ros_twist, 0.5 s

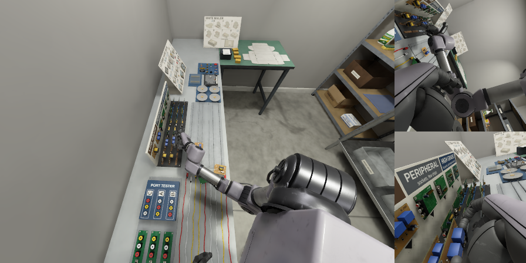R 538 -317 74, 72 28 -63, 42 -91 6, 24, tips 15 20 109, 23 73 109, 5 45 63, -12 42 56, -28 40 51. L 65 53 235, -60 -77 22, -75 64 19, 96, tips 15 12 123, 26 -105 124, 5 -106 125, -16 -106 122, -40 -102 103. Base. Head -57 57. Camera 198 -59 805, 29 -46 -84, -84 -54 0

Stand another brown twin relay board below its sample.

right_twist: {linear: {x: 0.021, y: 0.013, z: -0.060}, angular: {x: 0.00, y: 0.11, z: 0.00}}
right_gripper: {position: 0.009}
right_thumb: {thumb_x: 0.000, thumb_y: 0.000, thumb_z: 0.000}
right_index: {index_x: 0.000, index_y: 0.000, index_z: 0.000}
right_middle: {middle_x: 0.000, middle_y: 0.000, middle_z: 0.000}
right_ring: {ring_x: 0.000, ring_y: 0.000, ring_z: 0.000}
right_little: {little_x: 0.000, little_y: 0.000, little_z: 0.000}
left_twist: {linear: {x: 0.000, y: 0.000, z: 0.000}, angular: {x: 0.00, y: 0.00, z: 0.00}}
left_gripper: {position: 0.096}
left_thumb: {thumb_x: 0.000, thumb_y: 0.000, thumb_z: 0.000}
left_index: {index_x: 0.000, index_y: 0.000, index_z: 0.000}
left_middle: {middle_x: 0.000, middle_y: 0.000, middle_z: 0.000}
left_ring: {ring_x: 0.000, ring_y: 0.000, ring_z: 0.000}
left_little: {little_x: 0.000, little_y: 0.000, little_z: 0.000}
cmd_vel: {linear: {x: 0.000, y: 0.000}, angular: {z: 0.000}}
head: {pan: 0.00, tilt: 0.00}
